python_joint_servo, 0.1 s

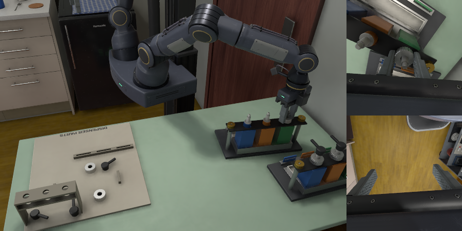R joints 20 -22 18 115 -13 86 -2, 250 -279 305, 0 0 -100, 0 100 0, 110. L joints 104 35 -38 62 36 75 -46, -217 672 135, 0 1 -100, -100 -7 -1, 34. Torso joints 533. Base. Camera 510 1196 775, -37 -69 -62, -88 47 1
right.servo_j([0.354, -0.389, 0.317, 2.002, -0.231, 1.493, -0.042])
right.gripper.move(0.110)
left.servo_j([1.822, 0.614, -0.660, 1.087, 0.633, 1.313, -0.797])
left.gripper.move(0.034)
torso.move(0.533)
base.move(0.000, 0.000, 0.000)

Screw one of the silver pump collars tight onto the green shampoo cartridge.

left.servo_j([1.828, 0.611, -0.650, 1.089, 0.633, 1.310, -0.841])
left.gripper.move(0.024)
